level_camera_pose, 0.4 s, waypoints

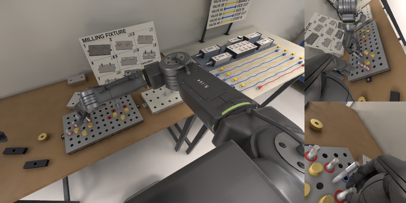R -299 517 314, -5 100 3, -88 -6 47, 4, tips 13 32 104, 20 48 105, 6 48 105, -9 35 47, -18 35 43. L -469 372 109, 0 100 0, -62 0 -78, 81, tips 13 10 103, 18 -89 104, 3 -90 105, -11 -90 102, -24 -88 86. Base. Camera 581, 0 79 61, 100 0 0
R425629328495600503412494547004t500500500i500500500m500500500r500500500l500500500 L383593277500600500438500422081t500500500i500500500m500500500r500500500l500500500 B500500500

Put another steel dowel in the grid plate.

R425632328495600503412494547000t502513495i498494498m499492496r500501499
